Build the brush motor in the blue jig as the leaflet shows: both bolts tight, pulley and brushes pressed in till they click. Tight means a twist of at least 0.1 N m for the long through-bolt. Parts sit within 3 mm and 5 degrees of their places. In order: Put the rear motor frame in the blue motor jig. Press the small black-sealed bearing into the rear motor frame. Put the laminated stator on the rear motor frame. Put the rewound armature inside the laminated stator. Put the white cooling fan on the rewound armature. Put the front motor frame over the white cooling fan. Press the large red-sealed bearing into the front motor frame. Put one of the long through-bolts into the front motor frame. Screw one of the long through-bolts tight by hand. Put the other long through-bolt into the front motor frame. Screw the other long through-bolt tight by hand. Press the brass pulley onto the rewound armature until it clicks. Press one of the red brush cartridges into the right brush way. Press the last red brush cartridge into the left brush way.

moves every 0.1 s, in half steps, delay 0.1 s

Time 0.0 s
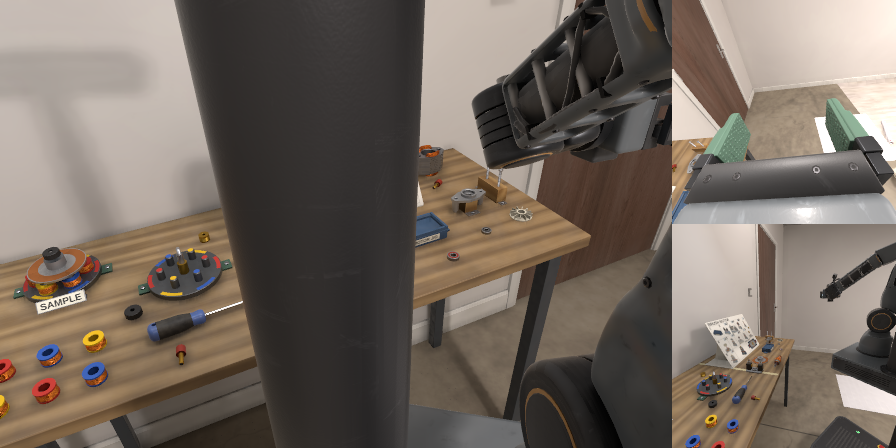C533 R587548378591509540540494409094e549499287

hold
B500500501
B501500505
B502500510
B503500516
B504500521
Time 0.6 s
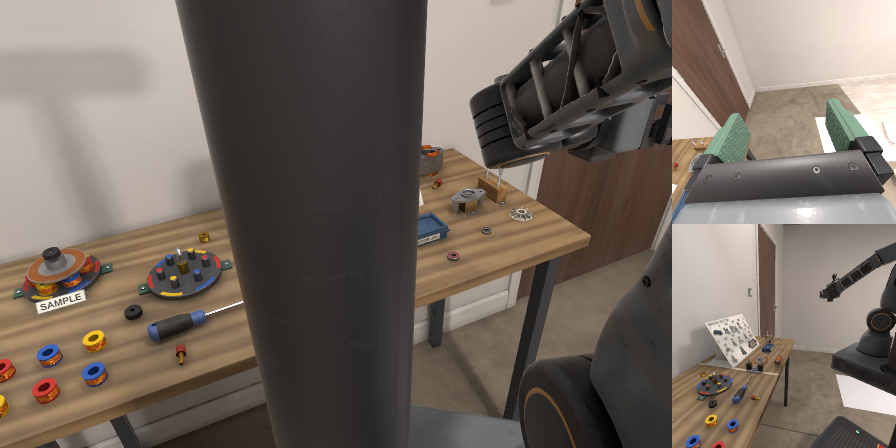C533 R586548379591509541541494409094e549499288

B505500525
B505500529
B506500534
B507500539
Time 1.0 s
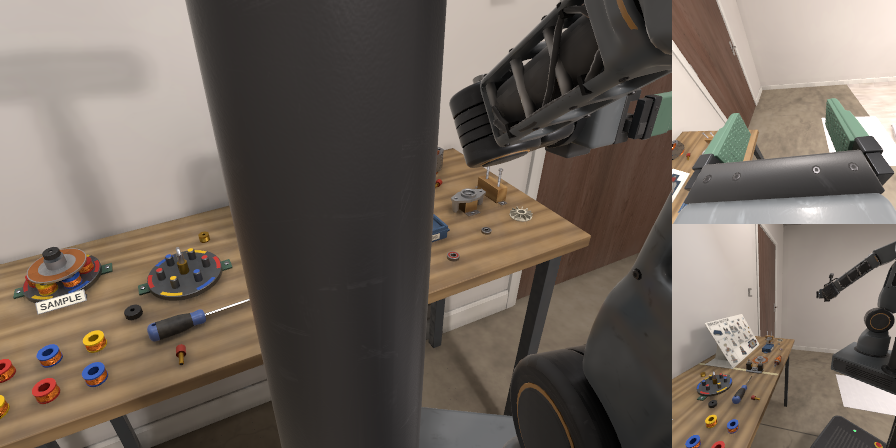C533 R579548384588509547548494412094e549499290

R498500501 B509500544
B509500548
B510500552
B511501555
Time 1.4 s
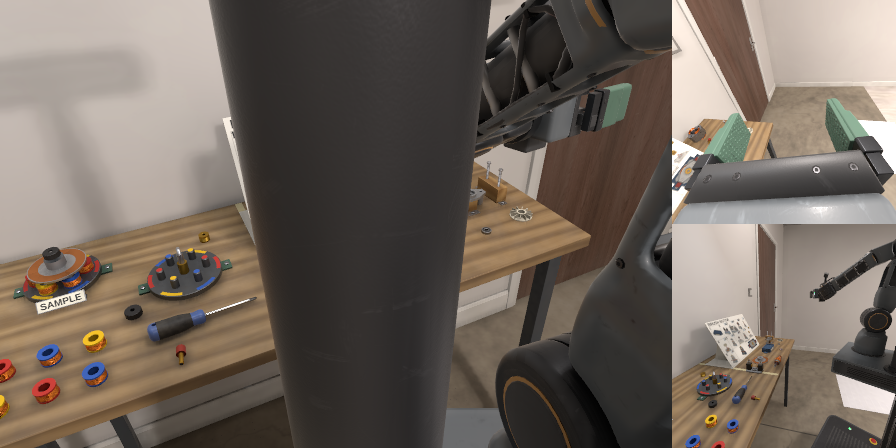C533 R567548391581509558558494419094e549499294

B512501559
B512501563
B512501566
B513501570
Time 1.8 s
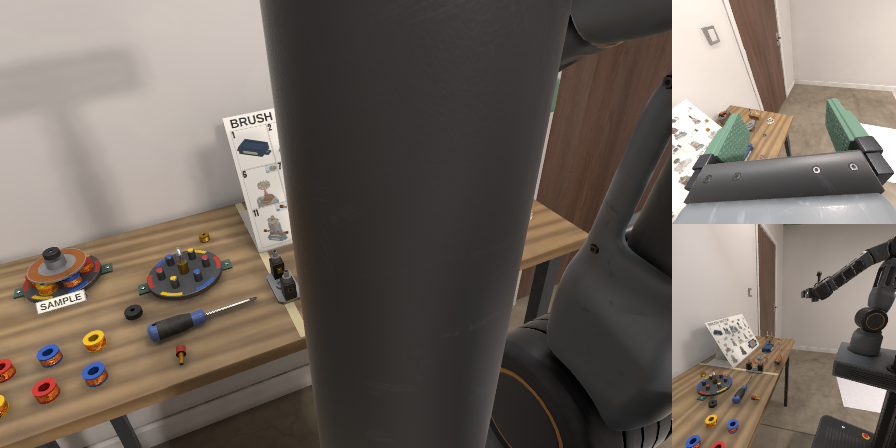C533 R549548398570509571571494430094e548499299

B514501573
R498500501 B515501575
B515501578
B515501580
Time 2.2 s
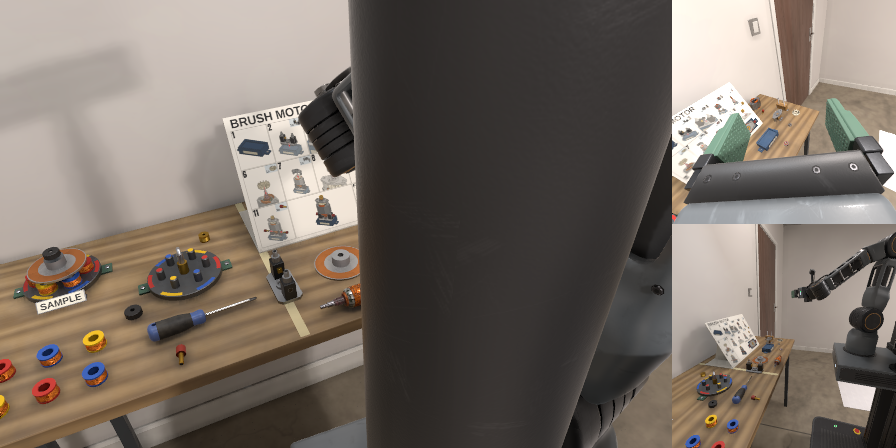C533 R526547402553509584585494447094e546499306

B515501583
B516502584
B517502586
B517502586
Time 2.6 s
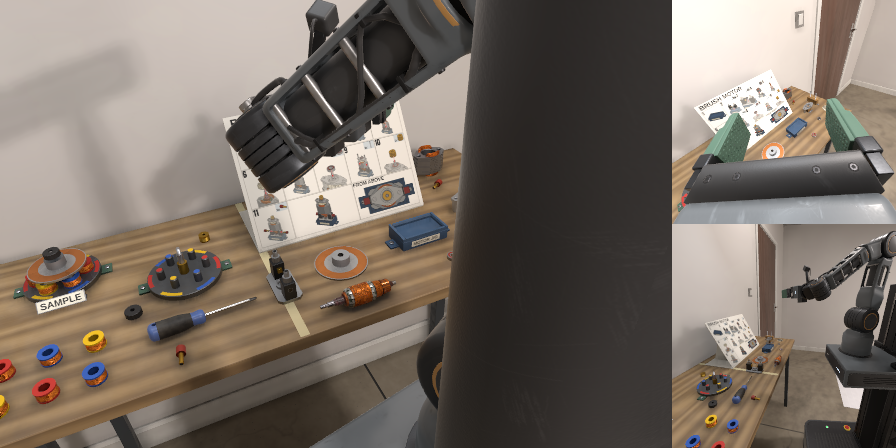C533 R499547401531509594595494469094e541499312

B517502587
B517502588
B517502588
B517502589
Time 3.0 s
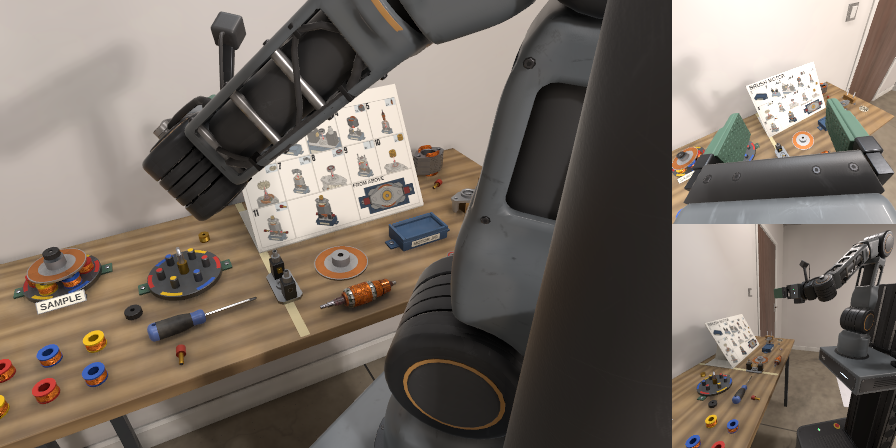C533 R471547393506509599600494494094e535499318

B516502588
B516502587
B517502587
B517502586
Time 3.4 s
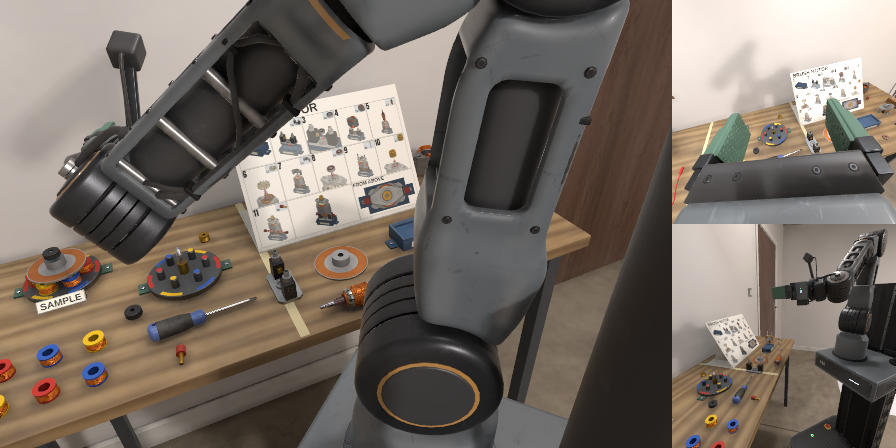C533 R446547377480509597598494521094e528499322

B516502585
B515502583
B515502581
B515502579
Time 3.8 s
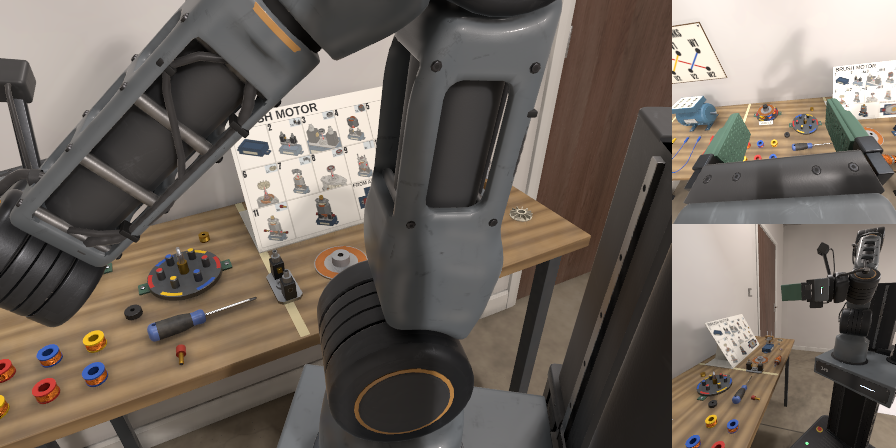C533 R427547356456509589589494545094e520499323

B515502577
B514502574
B514502571
B513502569
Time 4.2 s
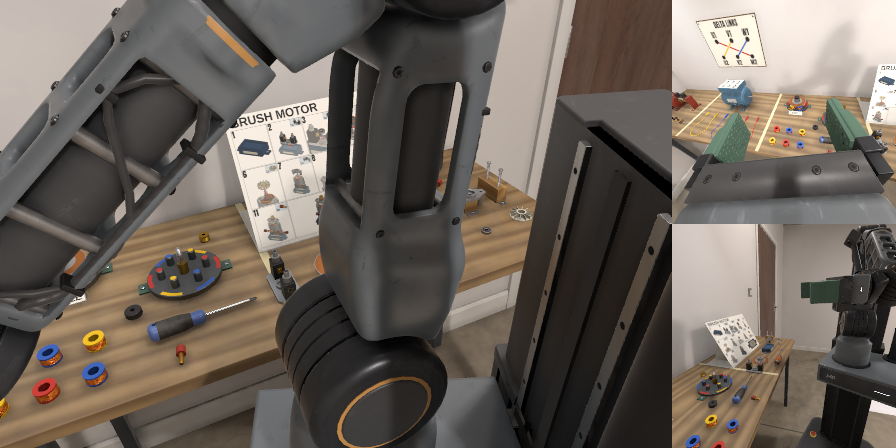C533 R414547334436509577576494564094e512499323

B512502565
B511502562
B511502559
B510502556
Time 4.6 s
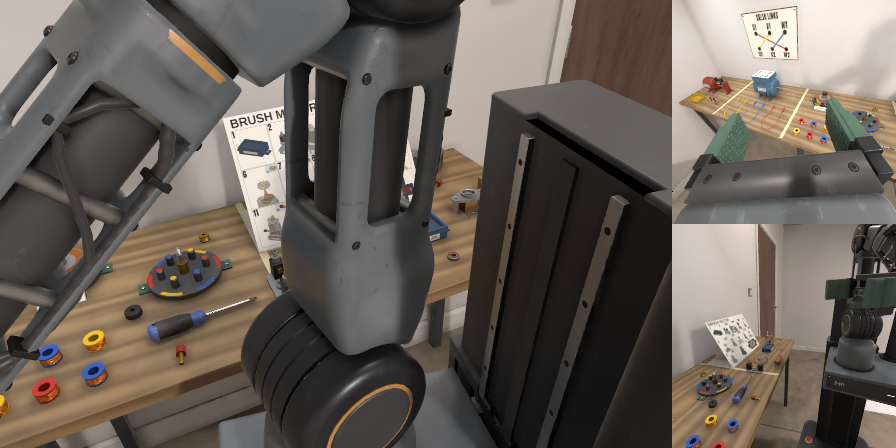C533 R408547312423509563562494578094e506499321

B509502551
R501500502 B509502546
B508502542
B507502538
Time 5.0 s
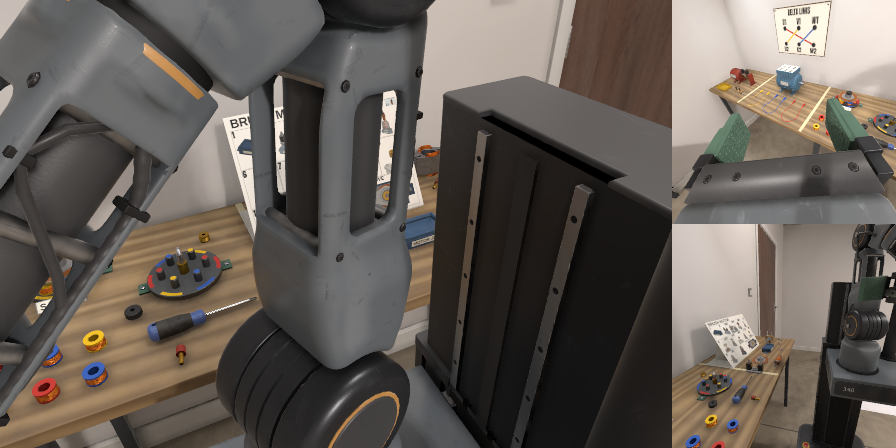C533 R406547295414509550549494587094e501499319

B506502534
B505502530
R498500501 B504502525
B503501521
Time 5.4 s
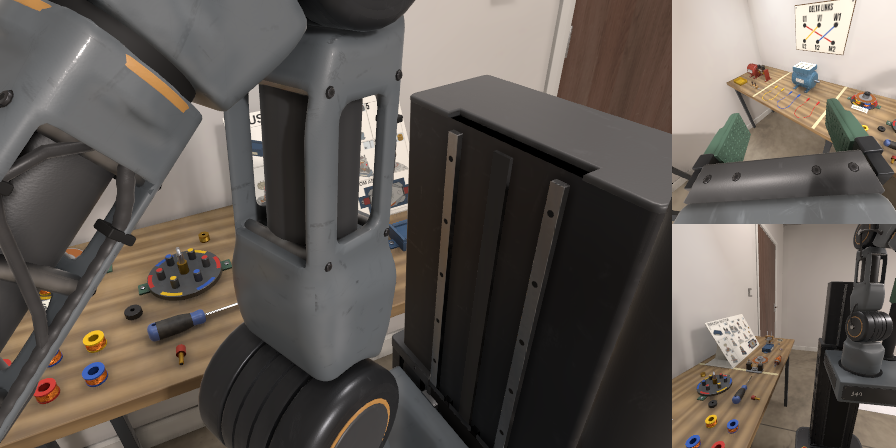C533 R406548284409509541540494591094e499499318

B502501517
B501501512
B501501507
B499501503
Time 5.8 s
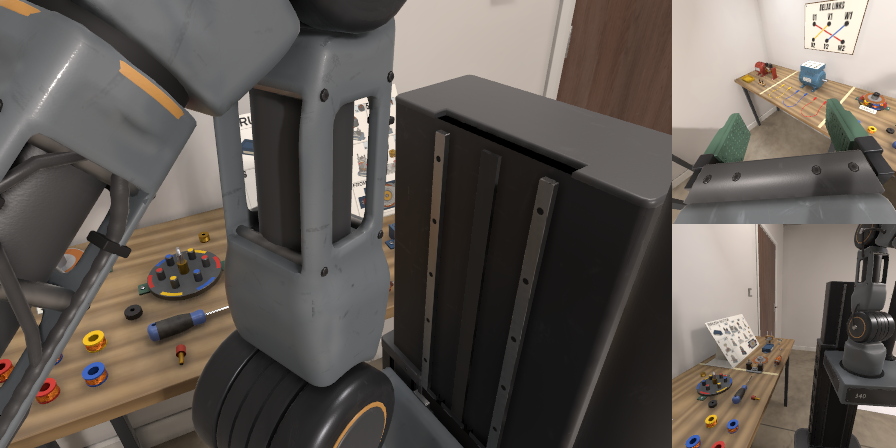C533 R407548279407509536536494593094e498499317

B494501501
R501500502 B487501501
B480501504
B474501507
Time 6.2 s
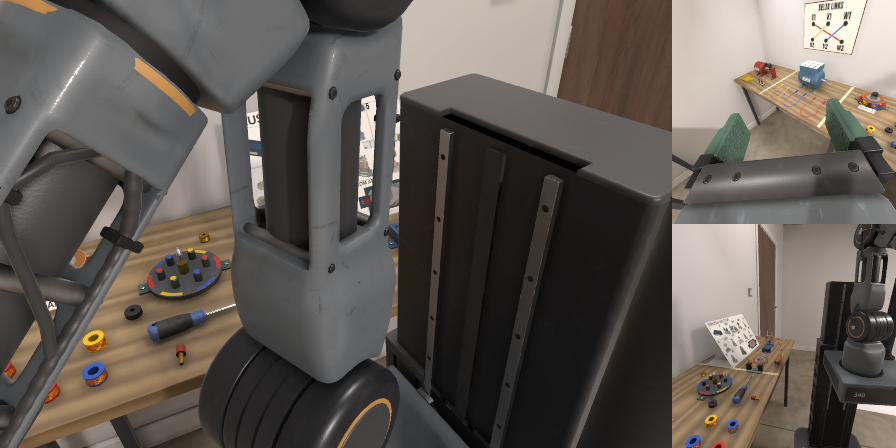C533 R408548281408509537537494593094e500499318

B468501510
B462500512
B456500513
B451499512
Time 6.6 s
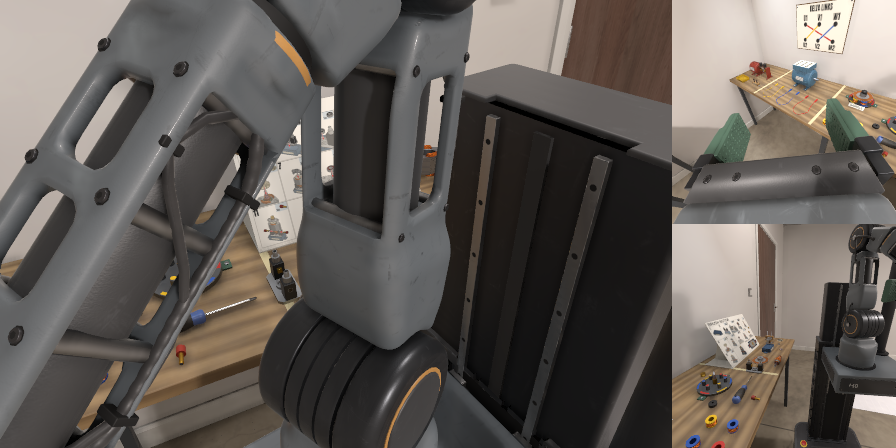C533 R419548289408509538537494593094e511499325

B446499510
B442499510
B438498508
B435498508
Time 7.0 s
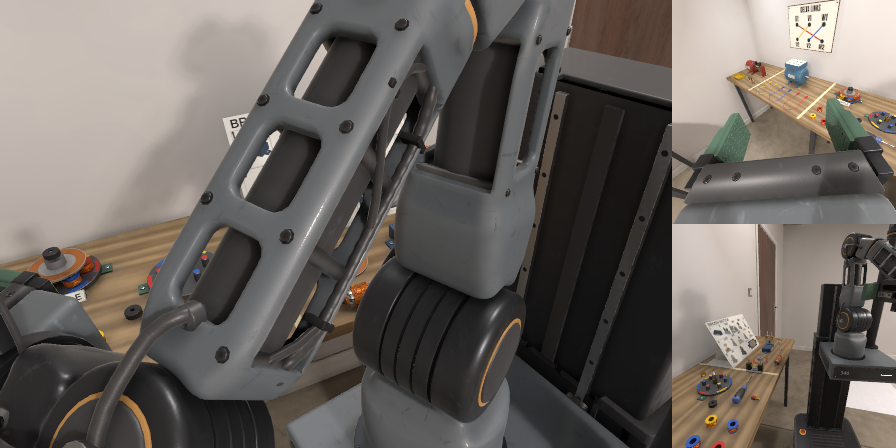C533 R439548300408509537537494593094e530499337

B431498506
B429498503
B427498503
B426498501
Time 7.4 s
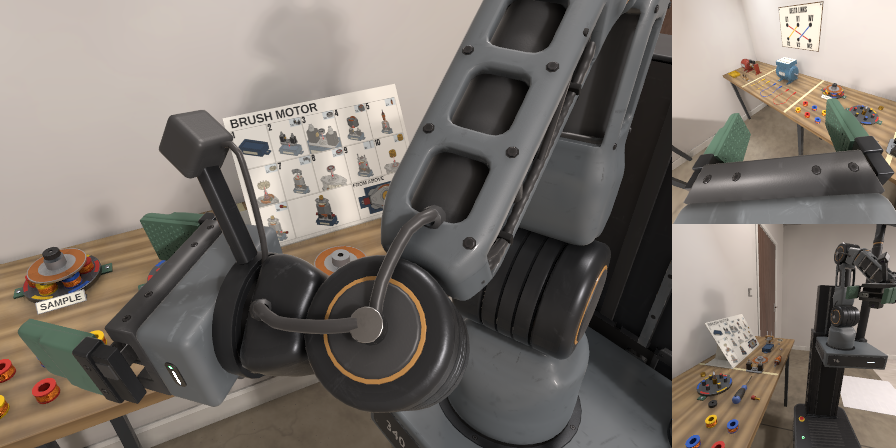C533 R464548314407509536536494593094e555499352

B425498500
B426498499
B425498498
B426499497
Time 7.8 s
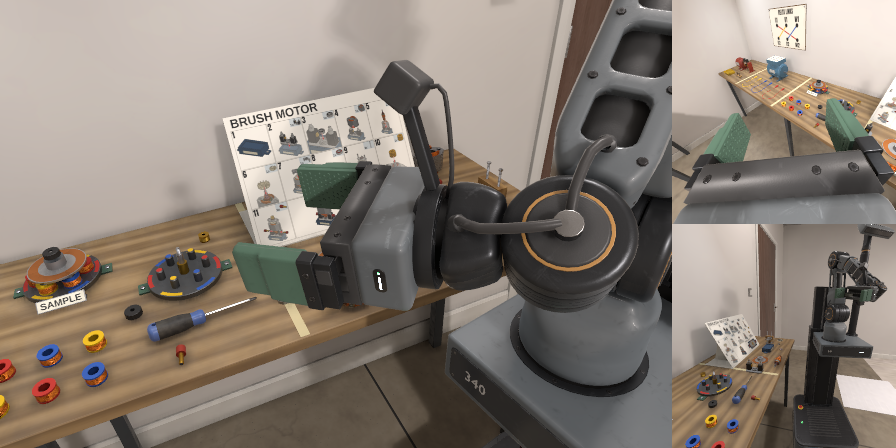C533 R491548330407509535535494594094e581499369

B428499496
B431499497
B434499498
B437499497
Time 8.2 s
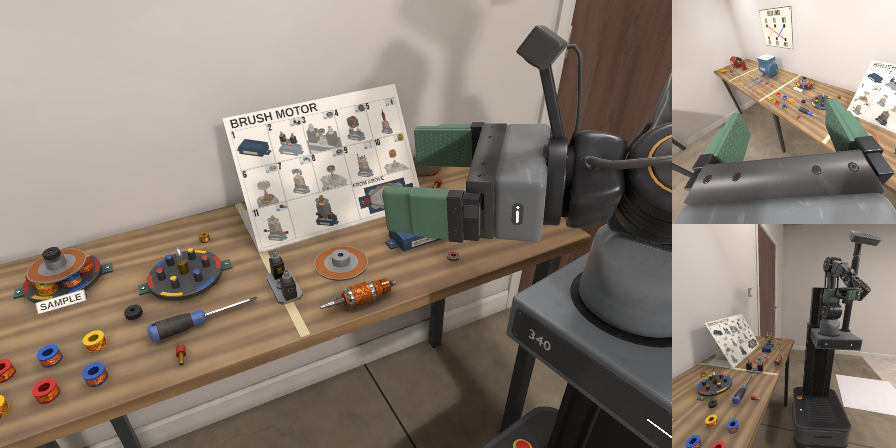C533 R516548347407509535535494594094e607499386

B440499497
B445499497
B450500498
B455500497
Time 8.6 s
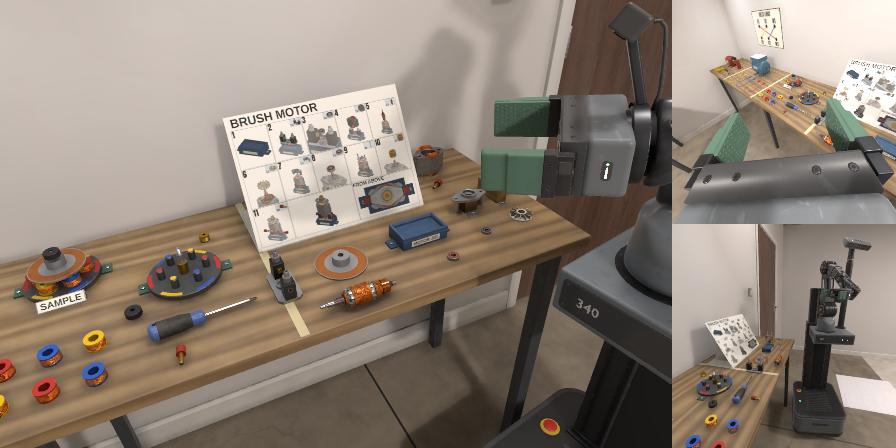C533 R538548361407509535535494594094e629499400

B460500498
B466500499
B473500498
B479500498
